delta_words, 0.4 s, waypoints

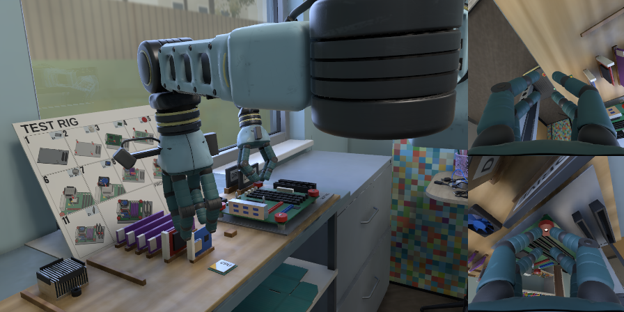R 52 273 962, 10 93 -34, 96 0 29, 10, tips 19 -12 130, 19 13 131, -19 14 131, -19 -13 131. L -68 208 510, 7 100 2, -40 1 92, 18, tips 18 17 131, 19 -17 131, -19 -17 131, -19 17 131. Base. Camera 342, -1 22 98, 100 5 0

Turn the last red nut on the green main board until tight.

R left 12 down 3 away 3 tipnear 1 cw 61 open 4t500498501i500502501m500500500r500500500 L down 1 tipaway 0t500500500i500499501m500499500r500500500 B500500500
